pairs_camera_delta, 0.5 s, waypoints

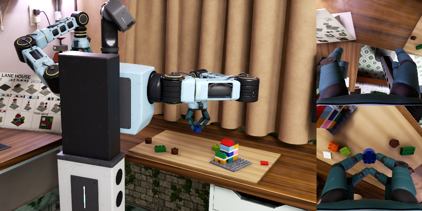R 171 90 1822, -2 96 27, -100 0 -8, 24, tips 19 -20 130, 19 21 131, -19 5 126, -19 -5 126. L -375 -198 1988, -1 96 26, 94 10 -32, 112, tips 19 66 131, 19 -66 131, -19 -66 131, -19 66 131. Base. Camera 1453, 1 -96 -27

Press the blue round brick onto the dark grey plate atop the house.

R: position x=+127 y=-1 z=-64 rotation rx=-1.2 ry=+41.2 rz=+11.5 grip=-15 thumb thumb_x=+0 thumb_y=+25 thumb_z=-11 index index_x=+0 index_y=-37 index_z=-20 middle middle_x=+0 middle_y=-18 middle_z=-12 ring ring_x=+0 ring_y=+18 ring_z=-12 | L: position x=+0 y=+0 z=+0 rotation rx=+0.1 ry=+0.0 rz=+0.0 | base forward=+0 left=+0 turn_left=+0.0
